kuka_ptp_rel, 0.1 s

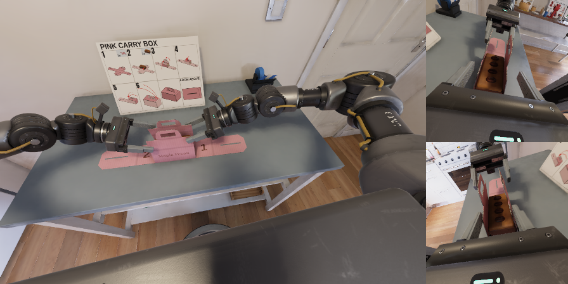R joints 83 40 -100 116 -13 7 -105, 478 -4 104, 4 93 -38, 100 -5 0, 64. L joints 88 55 -107 112 -14 30 67, 479 128 108, -5 -93 -36, -100 5 0, 94. Torso joints 683. Camera 122 -15 510, 58 -13 -80, -21 -98 0

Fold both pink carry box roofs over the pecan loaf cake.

R: PTP_REL {A1 -0.23, A2 0.04, A3 -0.10, A4 -0.12, A5 0.10, A6 0.05, A7 -0.32}
R: GRIP(38.6)
L: PTP_REL {A1 -0.99, A2 -0.40, A3 1.10, A4 0.41, A5 0.39, A6 -0.83, A7 -0.15}
L: GRIP(54.3)
